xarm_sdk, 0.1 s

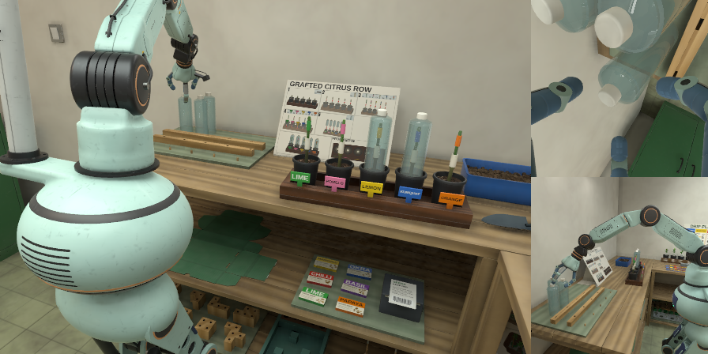R 705 314 203, 47 38 -80, -85 42 -31, 75, tips 0 -46 146, 40 23 146, -39 22 146. Base. Camera -596 -547 474, 86 33 -39, 36 -93 2
arm.set_servo_cartesian([705.3, 313.5, 203.1, -158.8, 31.5, -104.8])
arm.set_gripper_position(451)
arm.move_thumb(0.0, -45.9, 146.3)
arm.move_index(39.7, 22.9, 146.1)
arm.move_middle(-39.4, 22.5, 146.2)
base.move(0.0, 0.0, 0.0)

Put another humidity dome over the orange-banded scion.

arm.set_servo_cartesian([716.2, 319.1, 181.1, -158.7, 31.5, -104.8])
arm.set_gripper_position(416)
arm.move_thumb(0.0, -41.9, 146.3)
arm.move_index(34.7, 19.9, 146.1)
arm.move_middle(-34.4, 20.5, 146.2)
